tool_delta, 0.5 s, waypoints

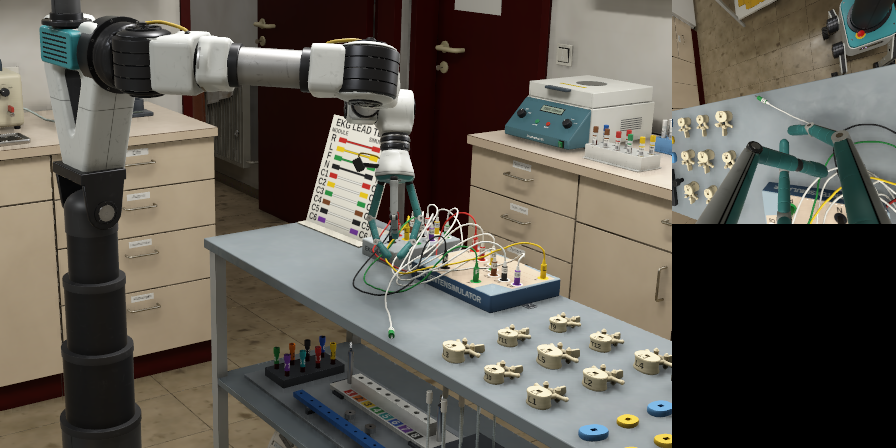R 124 641 1968, 0 92 -40, 10 40 91, 40, tips 0 53 154, 11 6 199, -11 7 200. Base. Camera 763, 0 28 96, 100 -2 0

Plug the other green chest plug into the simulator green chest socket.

R509449594528493478499t500500500i501501500m500500500 B500500500
